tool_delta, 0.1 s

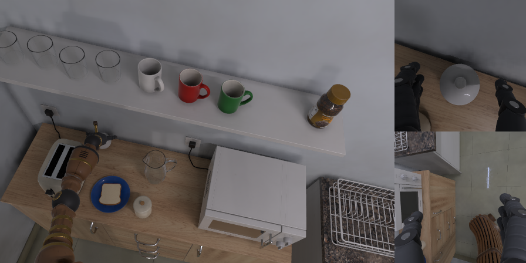R 337 1062 -255, 33 91 24, -10 28 -95, 126, tips 0 -75 145, 23 74 147, 0 74 147, -23 74 147. L -353 1484 809, -4 81 58, 100 0 8, 125, tips 0 71 147, 23 -75 147, 0 -71 148, -23 -75 147. Camera 1574, 10 86 51, 99 -12 0

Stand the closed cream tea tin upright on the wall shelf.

R500500500 L501500499500500500502t500502499i500505500m500501499r500505500
